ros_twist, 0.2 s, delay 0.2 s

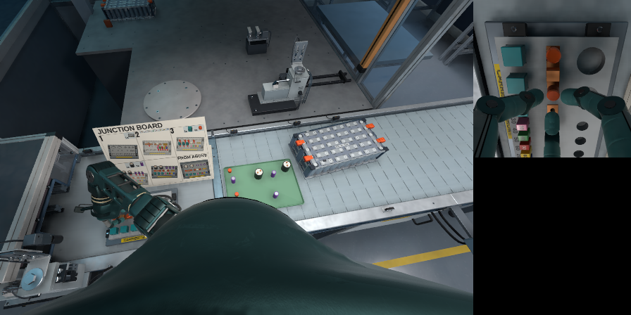R 319 412 80, 0 0 -100, 91 -42 0, 24, tips 0 -20 153, 18 10 152, -17 10 152. Base. Camera 96 -5 855, 50 -4 -87, -8 -100 0

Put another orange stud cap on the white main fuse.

twist: {linear: {x: 0.000, y: 0.000, z: 0.000}, angular: {x: 0.00, y: 0.00, z: 0.00}}
gripper: {position: 0.024}
thumb: {thumb_x: 0.000, thumb_y: 0.000, thumb_z: 0.000}
index: {index_x: 0.000, index_y: 0.000, index_z: 0.000}
middle: {middle_x: 0.000, middle_y: 0.000, middle_z: 0.000}
cmd_vel: {linear: {x: 0.000, y: 0.000}, angular: {z: 0.00}}
